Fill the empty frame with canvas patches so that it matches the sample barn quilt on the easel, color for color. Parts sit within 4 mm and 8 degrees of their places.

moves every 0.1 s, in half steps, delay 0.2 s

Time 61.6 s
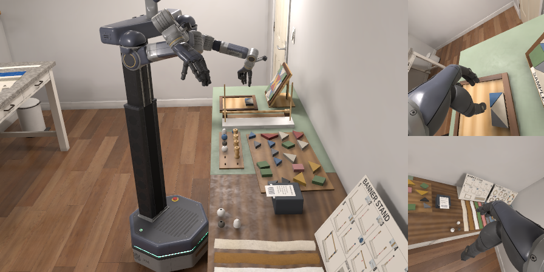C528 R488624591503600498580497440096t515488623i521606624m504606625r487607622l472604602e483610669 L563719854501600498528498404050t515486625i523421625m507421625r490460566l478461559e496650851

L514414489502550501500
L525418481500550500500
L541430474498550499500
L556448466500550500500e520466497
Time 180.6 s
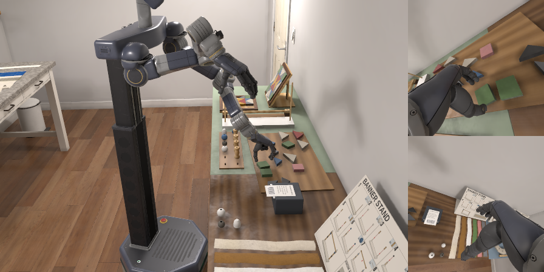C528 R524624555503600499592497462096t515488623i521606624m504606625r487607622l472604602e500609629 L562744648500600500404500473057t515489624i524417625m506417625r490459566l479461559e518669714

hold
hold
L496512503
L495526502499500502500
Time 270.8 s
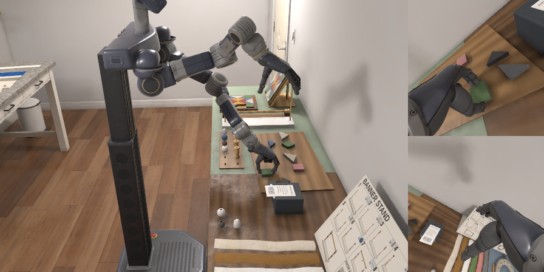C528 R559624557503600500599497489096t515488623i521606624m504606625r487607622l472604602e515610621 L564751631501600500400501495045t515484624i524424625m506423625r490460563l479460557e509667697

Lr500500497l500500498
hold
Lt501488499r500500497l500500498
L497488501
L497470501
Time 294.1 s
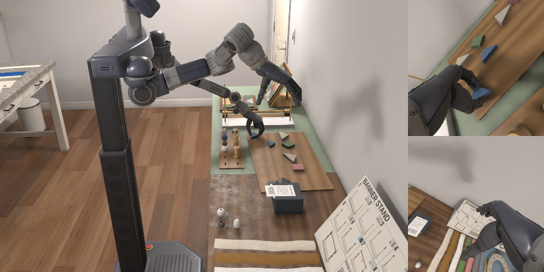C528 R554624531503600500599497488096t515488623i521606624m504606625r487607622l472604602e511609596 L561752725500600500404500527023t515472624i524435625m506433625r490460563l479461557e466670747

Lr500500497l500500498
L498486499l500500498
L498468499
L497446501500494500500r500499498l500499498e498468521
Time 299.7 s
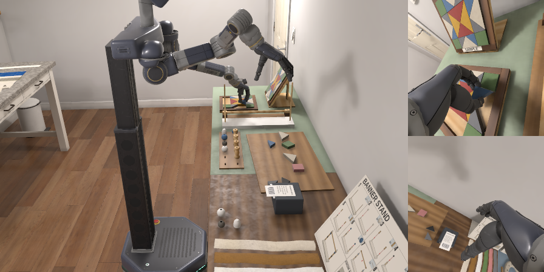C528 R559624589503600500599497488096t515488623i521606624m504606625r487607622l472604602e516609653 L555743828500600500427500432023t515473624i524435625m506434625r490457556l478458551e459669808

hold
L500498500
hold
hold
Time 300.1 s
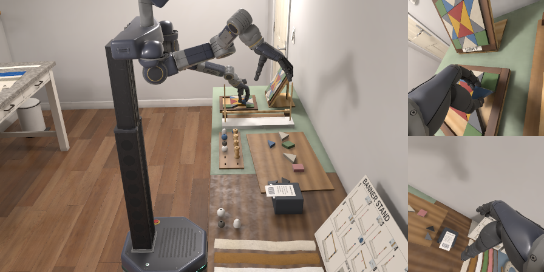C528 R559624589503600500599497488096t515488623i521606624m504606625r487607622l472604602e516609653 L555743828500600500427500432023t515473624i524435625m506434625r490457556l478458551e459669808

hold
L497508501500498500500
L497518501
L496520498
L498514499
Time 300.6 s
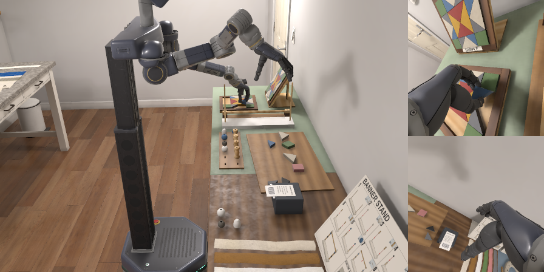C528 R559624589503600500599497488096t515488623i521606624m504606625r487607622l472604602e516609653 L555745828500600500427500431023t515473624i524435625m506434625r490457556l478458551e460670807

L501506503
L503500508501500498500
L498502504511500488500
L492504494521500477500
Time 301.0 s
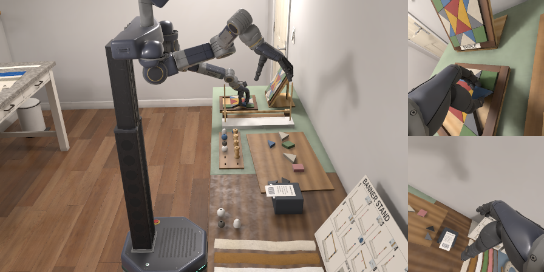C528 R559624589503600500599497488096t515488623i521606624m504606625r487607622l472604602e516609653 L555748829500600500427500431023t515473624i524435625m506434625r490457556l478458551e460671806

L489504490524500474500
L489502490523500476500e464550461
L493502492514500485500e480530474
L498500495505500494500e497510489
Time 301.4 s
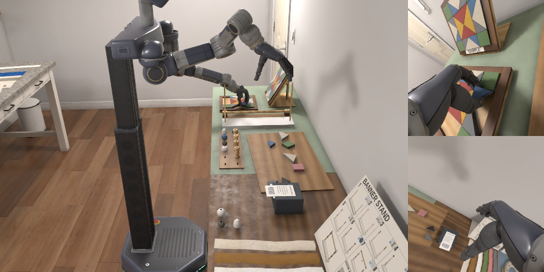C528 R559624589503600500599497488096t515488623i521606624m504606625r487607622l472604602e516609653 L555749829516598515429521433023t515473624i524435625m506434625r490457556l478458551e451681800

Le504502497
hold
hold
hold
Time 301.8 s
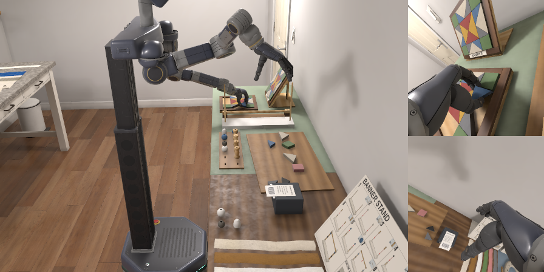C528 R560624589503600500599497488096t515488623i521606624m504606625r487607622l472604602e516609653 L555749828520596519430528434023t515473624i524435625m506434625r490457556l478458551e450682798

hold
L496496500
hold
hold
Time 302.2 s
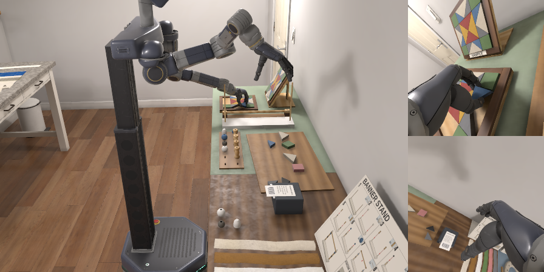C528 R559624589503600500599497488096t515488623i521606624m504606625r487607622l472604602e516609653 L554749828520596519430528434023t515473624i524435625m506434625r490457556l478458551e450682798

hold
Lt500494499i500503500m500503499
Lt499500500i500501500m500501500
Lt500501500i500498500m500498500
Lt500502500i500497500m500497500
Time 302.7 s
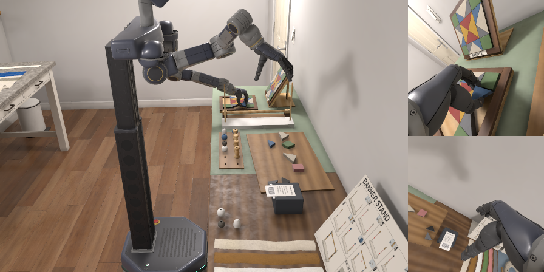C528 R559624589503600500599497488096t515488623i521606624m504606625r487607622l472604602e516609653 L554749829520596519430528434024t515473624i524435625m506434625r490457556l478458551e450682798

hold
hold
Li500498500m500499500r500501502l500501502
Lr500503504l501502503
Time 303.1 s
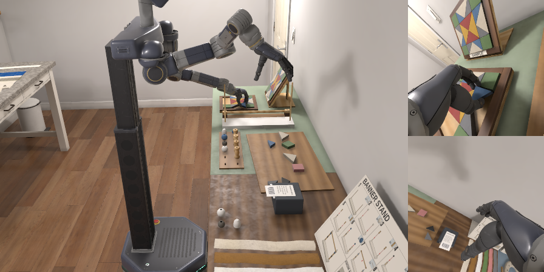C528 R559624589503600500599497488096t515488623i521606624m504606625r487607622l472604602e516609653 L554749829520596519430528434029t515476624i524432626m506431625r490457556l478458551e450682798

Lr500502506l501502505
Lr500501503l500500504
Li499500500r500500502l500500502
Lr500500502l500500502
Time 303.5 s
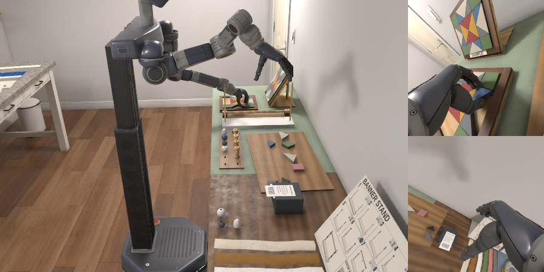C528 R559624589503600500599497488096t515488623i521606624m504606625r487607622l472604602e516609653 L554749829520596519430528434030t515476624i524430626m506430625r490460561l479461555e450682798

hold
L497488496t500509500i500492500m500492500r500500502l500500502
L497470496t500511500i500490500m500490500r500500502
L507452490498504504500t500509500r500500502
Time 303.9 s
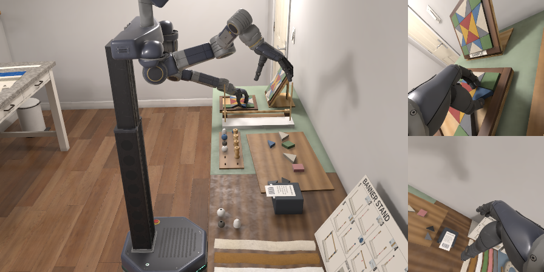C528 R559624589503600500599497488096t515488623i521606624m504606625r487607622l472604602e516609653 L554748828520596519430528434033t515477624i523429626m506429625r490460564l478460558e450682798

L522440471493510510500m500496500r500500502l501500501
L543444443489516512500e549446541
L565464417488520514500l501501501
L574480399488522514500
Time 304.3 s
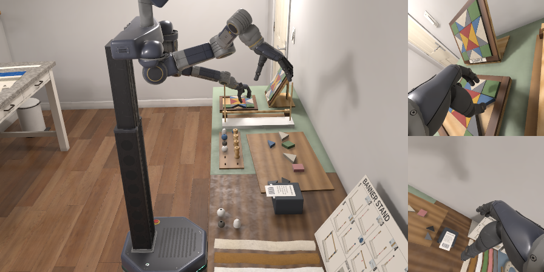C528 R559624589503600500599496488096t515488623i521606624m504606625r487607622l472604602e516609653 L559737822516598513424520438051t515486624i523421626m506420625r490460566l479460559e454674805

L573486393490522515500e596472493
L564486389492522516500e593472485
L555486384490522515500e589476476
L543488381492522512500e576484469
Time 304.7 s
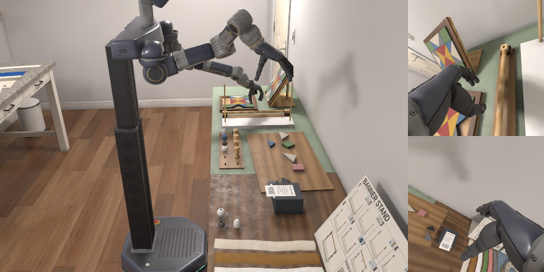C528 R560624589503600500599497488096t515488623i521606624m504606625r487607622l472604602e516610653 L575734798505600504413506451051t515486624i523421626m506420625r490460566l479461560e474667804

L532488377497522505500e563492465
L528488375500520500500e558496462
L531488374501520498500e559496456
L534488376500522500500e563494447
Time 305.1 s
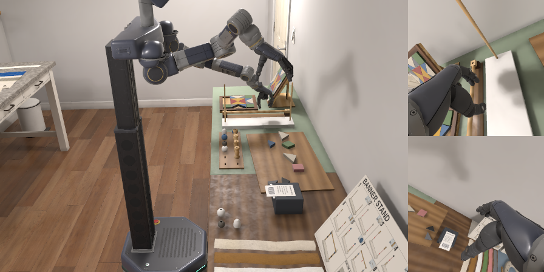C528 R559624589503600500599497488096t515488623i521606624m504606625r487607622l472604602e516609653 L583731770499600500406500466051t515486624i523421626m506420625r490460566l479461560e489665797

L538488378500522500500e565490439
L541490380501522498500e565488430
L545492381498522499500e563486420
L545512390498520499500e555494411
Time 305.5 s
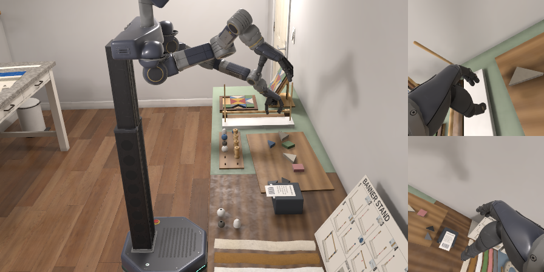C528 R559624589503600500599497488096t515488623i521606624m504606625r487607622l472604602e516609653 L592729743499600501402500482051t515486624i523421626m506420625r490460566l479461560e502663783

L539544406499520497500e543506403
L527564435501516498500
L509570473
L498554499
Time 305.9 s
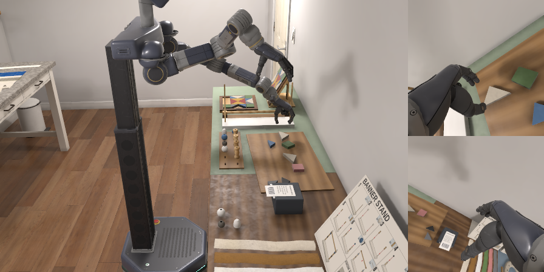C528 R559624588503600500599497488096t515488623i521606624m504606625r487607622l472604602e516609653 L601738722499600501400499497051t515486624i523421626m506420625r490460566l479461560e512663764

L496524507
hold
hold
hold
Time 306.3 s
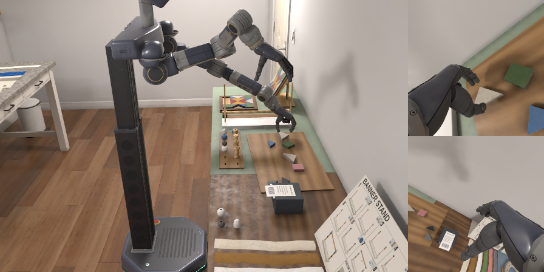C528 R559624588503600500599497488096t515488623i521606624m504606625r487607622l472604602e516609653 L601745721500600501400500497051t515486624i523421626m506420625r490460566l479461560e511666759

hold
hold
L497500501
hold
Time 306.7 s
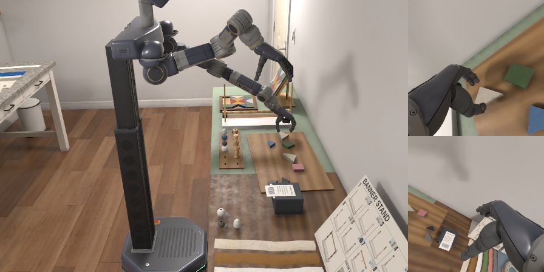C528 R559624588503600500599497488096t515488623i521606624m504606625r487607622l472604602e516609653 L601745721500600501400500497051t515486624i523421626m506420625r490460566l479461560e511666759

hold
hold
L493510501498500499500
L493520501
L493522501
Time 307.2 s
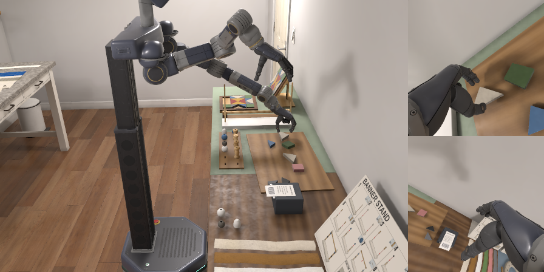C528 R559624588503600500599497488096t515488623i521606624m504606625r487607622l472604602e516609653 L601745721500600500400500497051t515486624i523421626m506420625r490460566l479461560e511666759

L496520500
L496514503
L497506501
hold
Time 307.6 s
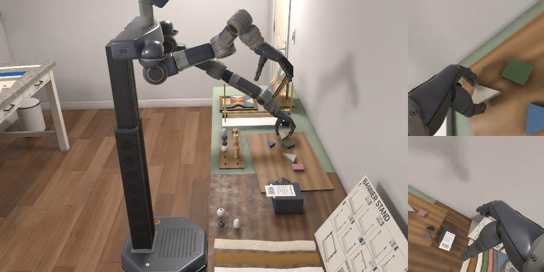C528 R559624588503600500599497488096t515488623i521606624m504606625r487607622l472604602e516609653 L601751721500600500400500497051t515486624i523421626m506420625r490460566l479461560e510668756

L496498500
hold
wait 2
Lt500495500i500504500m500504500
Li500505500m500505500
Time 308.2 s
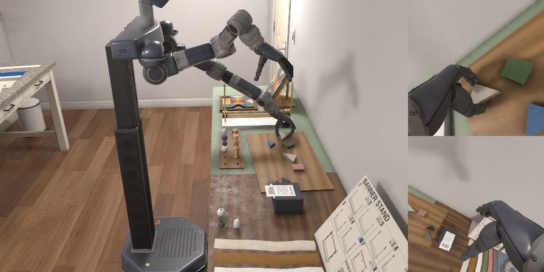C528 R559624588503600500599497488096t515488623i521606624m504606625r487607622l472604602e516609653 L601751722500600500400500497051t515486624i523421626m506420625r490460566l479461560e510668756

Lt500495500i500505500m500505500
Lt500496500i500505500m500505500
Lt500496500i500505500m500505500
Lt501500500i500501500m500501500
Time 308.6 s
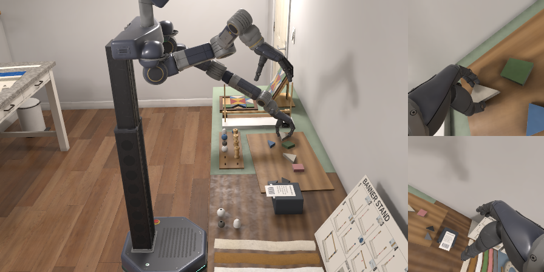C528 R559624588503600500599497488096t515488623i521606624m504606625r487607622l472604602e516609653 L601751722500600500400500497041t515482624i524426626m506426625r490460566l479461560e510668756

Lt501495499i500502499m500501499r500500499l500500499
Lt501490499i500504499m500503499r500500497l500500497
Lt500488498i499505499m500505499
Li499505499m500505499r500500497l501500497
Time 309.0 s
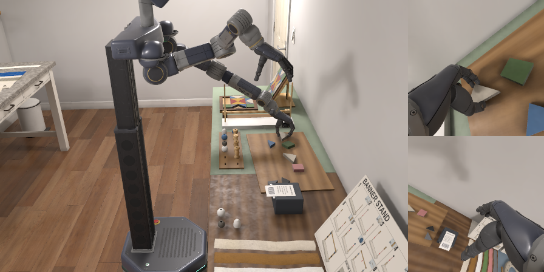C528 R559624588503600500599497488096t515488623i521606624m504606625r487607622l472604602e516609653 L601751722500600500400500497039t515481624i524427625m506426625r490460565l479461559e510668756

Lt500489498i499507499m500507498r500500497l501499497
Lr500500497
Lr500500497l500500498
Lr500500497l500500498
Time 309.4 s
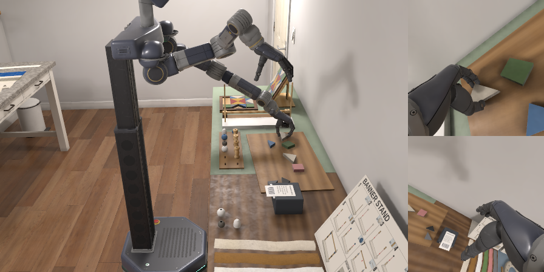C528 R559624588503600500599497488096t515488623i521606624m504606625r487607622l472604602e516609653 L601751722500600500400500497038t515480624i524428625m506427625r490460561l479460555e510668756

hold
L496486500
L496468500t501488498r500499498l500499498
L496444503500496500500
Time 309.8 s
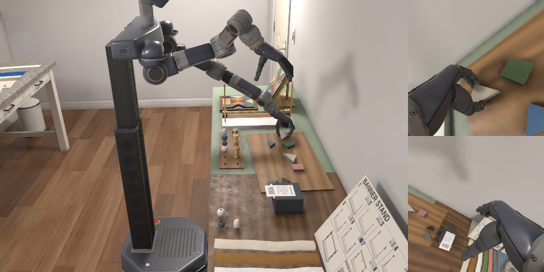C528 R559624588503600500599497488096t515488623i521606624m504606625r487607622l472604602e516609653 L601750721500600500400500497038t515480624i524428625m506427625r490460558l479460553e510668757

L496418503500486500500e510468532
L492398507500474500500r499499499l500499499e513458536
L486386520499466502500e511456535
L473402544499462502500e500468545
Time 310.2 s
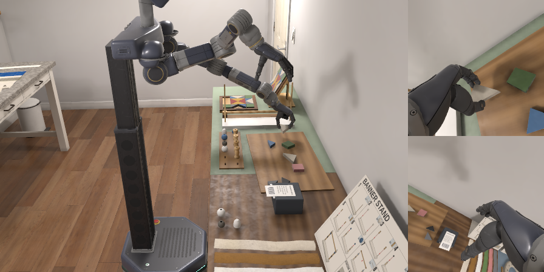C528 R559624588503600500599497488096t515488623i521606624m504606625r487607622l472604602e516609653 L600734722501600500401501486037t515480624i524428625m506427625r490459557l478459551e512662765

L457440579499460502500r500498499e481486560
L443480603499460502500e465506568
L438506612499460502500e456516565
L438520612501460503500e451520556
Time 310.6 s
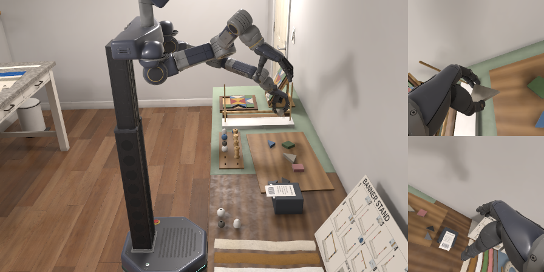C528 R559624588503600500599497488096t515488623i521606624m504606625r487607622l472604602e516609653 L592719738501600499409500458037t515480624i524428625m506427625r490457556l478458551e507659779

L441522611502460501500e450520549
L441522611502460501500e448520545
L441520611499460502500e448518541
L442520609499460502500e449516534
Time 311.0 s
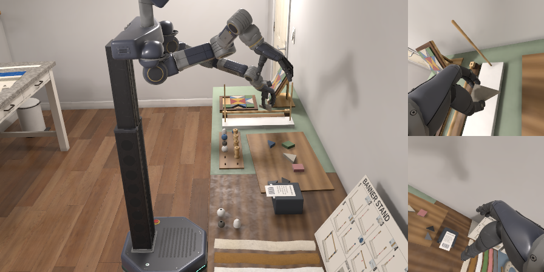C528 R559624589503600500599497488096t515488623i521606624m504606625r487607622l472604602e516609653 L580724763501600500427500432037t515480624i524428625m506427625r490457556l478459551e495663792

L443520610502462501500e451514531
L442520609502462501500e451512526
L440520609500460500500e452512523
L438520608499460502500e454510519
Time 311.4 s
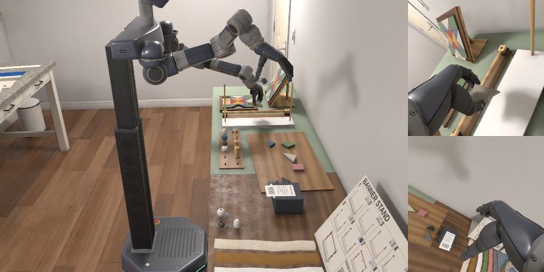C528 R559624589503600500599497488096t515488623i521606624m504606625r487607622l472604602e516609653 L567729788500600500450500413037t515480624i524428625m506427625r490457556l478459551e483667800

L436520607499460502500e456510516
L437520605502460501500e461508511
L438526603502462501500e467508508
L448536584500468500500e479510501
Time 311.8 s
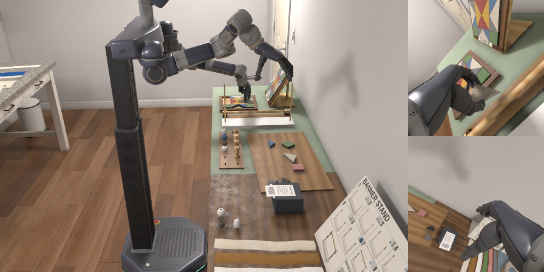C528 R559624589503600500599497488096t515488623i521606624m504606625r487607622l472604602e516609653 L554734812500600499479499402037t515480624i524428625m506427625r490457556l478459551e472669804

L468548549500480500500e495514493
L486540520502490501500
L496518503
L498500499
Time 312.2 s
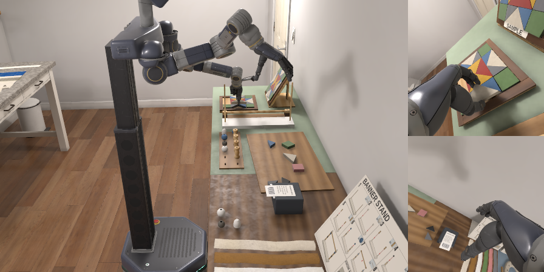C528 R559624589503600500599497488096t515488623i521606624m504606625r487607622l472604602e516610653 L546743825500600499496499400037t515480624i524428625m506427625r490457556l478459551e469672803

L496496498
hold
hold
L497506496501500498500
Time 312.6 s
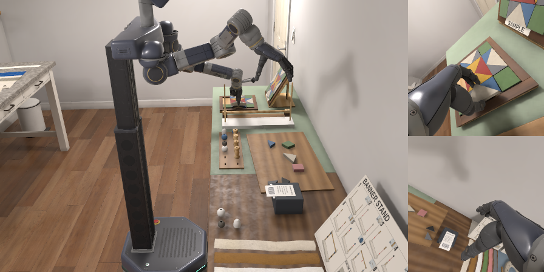C528 R559624589503600500599497488096t515488623i521606624m504606625r487607622l472604602e516609653 L546743825500600499497499400037t515480624i524428625m506427625r490457556l478459551e469672803

L496514495
L497516496
L498514499
L498508504
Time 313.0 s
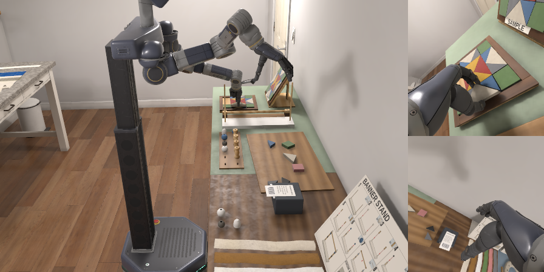C528 R559624589503600500599497488096t515488623i521606624m504606625r487607622l472604602e516609653 L546746825500600500497500400037t515480624i524428625m506427625r490457556l478459551e469673802

L501502507504500500500
L501502503516500499500
L499504493525500499500
L498502490519500498500
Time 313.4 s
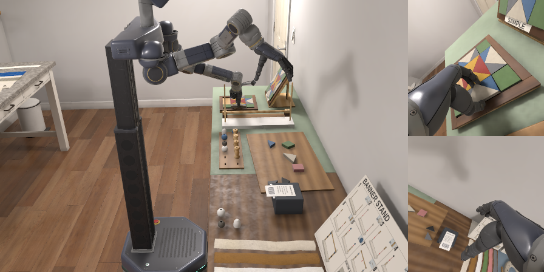C528 R559624589503600500599497488096t515488623i521606624m504606625r487607622l472604602e516609653 L547748827500600505497505400037t515480624i524428625m506427625r490457556l478459551e470674801

hold
hold
hold
Lt501491498i499505499m500504499
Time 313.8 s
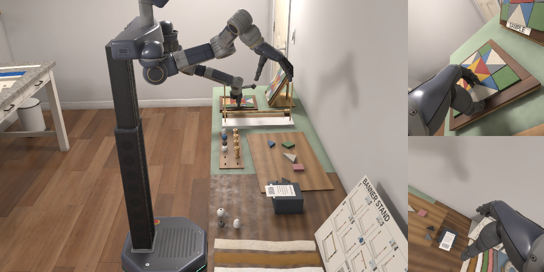C528 R559624589503600500599497488096t515488623i521606624m504606625r487607622l472604602e516609653 L547748826501599513497513401037t515480624i524428625m506427625r490457556l478459551e471675800

Lt500497500i500502500m500501500
Lt500501500i500499500m500499500
Lt500502500i500498500m500498500
Lt500502500i500497500m500497500
Lt500502500
Lt500501500i500498500r500501501l500500501
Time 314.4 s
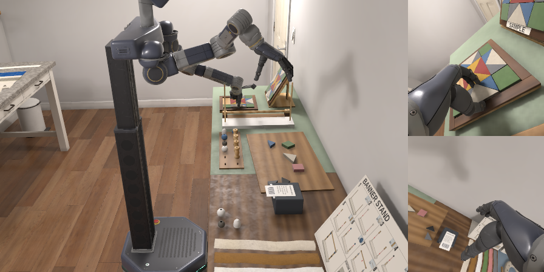C528 R559624589503600500599497488096t515488623i521606624m504606625r487607622l472604602e516609653 L547748826501599513497513401042t515483624i524426625m506425625r490457556l478459551e471675800

Lr500502504l500501503
Ll501503504
Lr500501507l501502505
Lr500501505l500501503
